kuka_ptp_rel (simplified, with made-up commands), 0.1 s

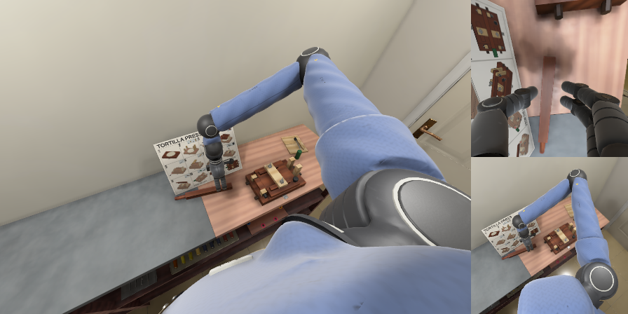R joints 92 41 -115 125 -70 -12 5, 562 -196 972, -2 -1 -100, -97 24 1, 42, tips 0 -33 177, 15 31 178, -15 32 178. Torso joints 887. Base. Head -30 49. Camera 125 -45 1699, 57 -33 -76, -50 -87 0

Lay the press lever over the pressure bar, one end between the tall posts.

PTP_REL {A1 -0.95, A2 -1.23, A3 -0.03, A4 -1.30, A5 0.47, A6 -0.55, A7 0.38}
GRIP(42.5)
SET_torso({t1 1.6})
